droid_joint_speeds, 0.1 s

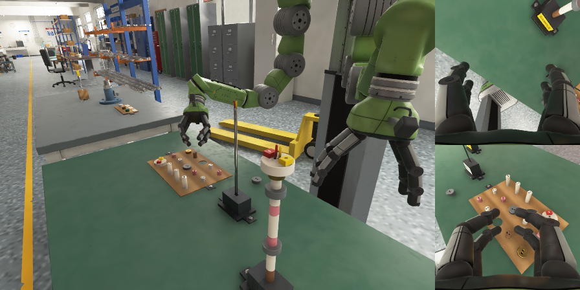R joints -1 -1 31 81 81 -102 62, 564 4 74, 30 76 -57, 93 -36 0, 24, tips 18 -20 147, 18 20 146, -18 20 146, -18 -20 146. L joints 50 -17 92 49 118 157 -148, 376 509 157, 15 3 -99, 82 -56 11, 126, tips 18 74 147, 18 -74 147, -18 -74 147, -18 74 147. Torso joints 614. Base. Camera 718 784 404, -27 -87 -41, -95 31 -4

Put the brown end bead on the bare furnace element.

[0.06, 0.10, -0.16, -0.17, 0.13, 0.12, -0.31, 0.81, 0.000, 0.000, 0.000, 0.000, 0.000, 0.000, 0.000, 0.000, 0.000, 0.000, 0.000, 0.000, 0.00, 0.00, 0.00, 0.00, 0.00, 0.00, 0.00, 0.00, 0.000, 0.000, 0.000, 0.000, 0.000, 0.000, 0.000, 0.000, 0.000, 0.000, 0.000, 0.000, -0.001, 0.000, 0.000, 0.00]
